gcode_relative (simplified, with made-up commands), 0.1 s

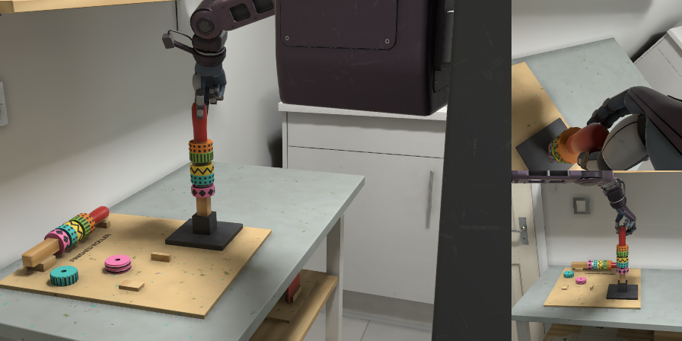R 570 -426 279, -4 26 -96, 51 -82 -24, 26, tips 12 20 105, 20 58 105, 5 58 104, -8 35 47, -18 35 43. Base. Camera -188 607 541, 50 -82 -29, -86 -51 -2

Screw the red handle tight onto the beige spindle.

G91 G1 X-0.6 Y0.2 Z-0.8 A0.6 B-2.7 C-11.3 S11.3
